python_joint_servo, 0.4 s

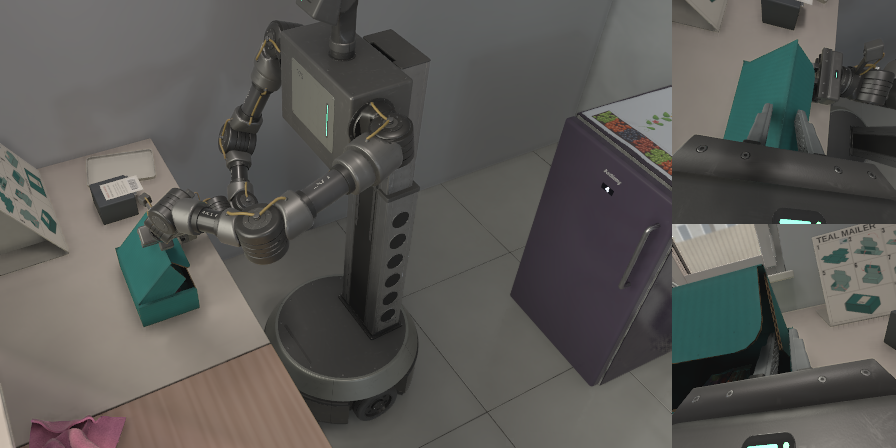R joints 20 17 -79 85 73 -19 21, 569 -145 106, 100 -4 0, -4 -100 1, 16. L joints 80 16 -93 79 -50 11 60, 568 -29 190, -4 -61 -79, -100 6 0, 32. Torso joints 773. Base. Camera 854 1274 1457, -39 -61 -69, -86 51 3
right.servo_j([0.356, 0.299, -1.370, 1.487, 1.276, -0.329, 0.375])
right.gripper.move(0.016)
left.servo_j([1.398, 0.272, -1.623, 1.372, -0.873, 0.200, 1.048])
left.gripper.move(0.032)
torso.move(0.773)
base.move(0.000, 0.000, 0.000)

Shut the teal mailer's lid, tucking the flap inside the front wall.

right.servo_j([0.205, 0.296, -1.270, 1.619, 1.261, -0.224, 0.235])
left.servo_j([1.396, 0.271, -1.624, 1.370, -0.872, 0.197, 1.048])
